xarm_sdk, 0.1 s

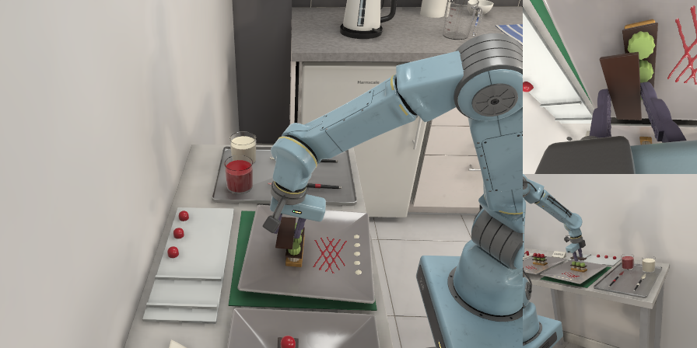R 523 2 84, 19 -2 -98, -98 8 -19, 34. Camera 507 718 728, 6 -81 -58, -100 -6 -2
arm.set_servo_cartesian([523.0, 2.5, 83.6, -169.2, -0.1, -94.6])
arm.set_gripper_position(401)

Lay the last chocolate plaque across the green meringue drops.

arm.set_servo_cartesian([504.8, -6.3, 78.9, -169.2, -0.2, -94.8])
arm.set_gripper_position(387)
